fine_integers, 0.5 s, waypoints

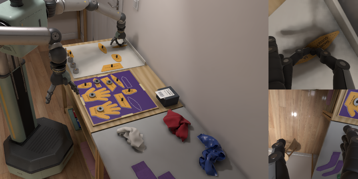R 491 -301 339, -1 0 -100, 50 87 0, 126, tips 0 -75 145, 23 74 147, 0 74 147, -23 74 147. L 386 809 32, -6 22 -97, 100 7 -5, 8, tips 0 14 144, 23 -87 141, 0 -12 146, -23 -79 145. Base. Camera 1064 -1123 1197, -19 75 -63, 94 32 10
49111,-30050,33922,-8075,-30285,13,12610,0,-7531,14509,2303,7364,14674,0,7364,14674,-2303,7364,14674,38563,80918,3249,-20160,-21437,-1750,806,0,1373,14425,2303,-8712,14130,0,-1203,14582,-2303,-7904,14485,0,0,0

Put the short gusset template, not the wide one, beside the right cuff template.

49075,-30092,33929,-8075,-30287,3,12610,0,-7528,14510,2303,7361,14675,0,7361,14675,-2303,7361,14675,40050,78859,7692,-20211,-21359,-1764,0,0,267,13970,2303,-8931,13947,0,492,13836,-2303,-7881,14512,-6,-11,-5
